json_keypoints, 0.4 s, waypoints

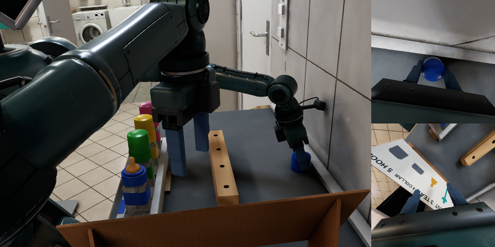R 390 -199 266, 0 0 -100, 47 88 0, 66. L 677 146 38, 26 -2 -96, -8 -100 0, 50. Base. Camera 397 -648 509, -2 92 -39, 100 -1 -8
{"right": {"points": [389.6, -198.9, 386.1, 369.5, -236.8, 266.0, 410.1, -160.6, 266.2]}, "left": {"points": [645.1, 149.3, 154.1, 673.9, 111.7, 38.5, 679.4, 181.2, 38.3]}, "base": [0.0, 0.0, 0.000]}

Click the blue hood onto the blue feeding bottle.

{"right": {"points": [390.0, -199.1, 386.0, 369.2, -236.7, 265.9, 410.7, -160.7, 266.1]}, "left": {"points": [640.1, 146.8, 177.2, 668.2, 114.0, 61.1, 673.0, 175.2, 61.2]}}
